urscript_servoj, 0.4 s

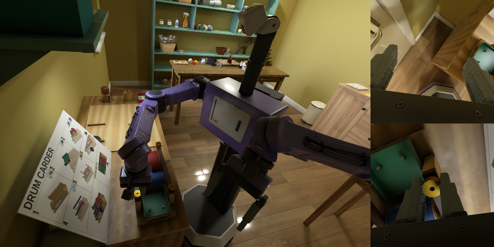R joints 89 3 96 56 48 116 -44, 587 12 109, -1 0 -100, 85 -53 -1, 25. L joints 152 66 54 121 69 95 23, 489 270 295, 50 1 -87, 3 -100 0, 94. Torso joints 763. Base. Camera 754 355 698, -58 -57 -58, -76 64 13
servoj([1.5500, 0.0602, 1.6754, 0.9741, 0.8299, 2.0221, -0.7712]) # right
rq_move(188) # right
servoj([2.6463, 1.1473, 0.9503, 2.1052, 1.2014, 1.6510, 0.4068]) # left
rq_move(0) # left
set_torso([0.763])
set_base([0.000, 0.000, 0.0000])

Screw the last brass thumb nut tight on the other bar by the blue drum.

servoj([1.4781, 0.0459, 1.8023, 0.9711, 0.6465, 2.1144, 0.1786]) # right
rq_move(201) # right
servoj([2.6449, 1.1497, 0.9494, 2.1072, 1.2003, 1.6487, 0.4086]) # left
set_torso([0.764])
set_base([0.000, 0.000, -0.0001])
